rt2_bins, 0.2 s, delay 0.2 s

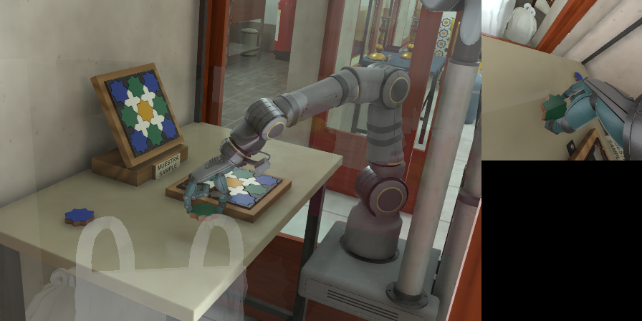R 336 371 63, 1 0 -100, 84 53 1, 29, tips 13 10 104, 13 68 105, 6 37 55. Base. Camera -100 1164 533, 39 -84 -37, -89 -45 8

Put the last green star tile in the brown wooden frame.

0 140 94 127 127 129 119 209 128 128 128 128 128 128 128 128 128 128 128 128
